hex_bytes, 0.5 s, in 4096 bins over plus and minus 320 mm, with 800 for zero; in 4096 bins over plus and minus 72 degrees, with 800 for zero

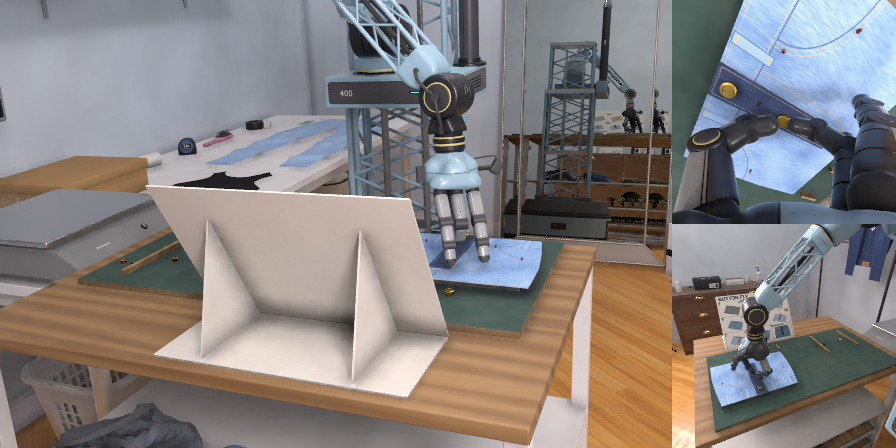R 195 467 1371, 1 100 -9, 10 -9 -99, 11, tips 0 -19 158, 30 97 176, 0 15 161, -30 95 176. Base. Camera 520, -2 29 96, 100 7 0

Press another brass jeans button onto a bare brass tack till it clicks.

8027FE81E800800800FFF800800800800800800800800800800800800800800800
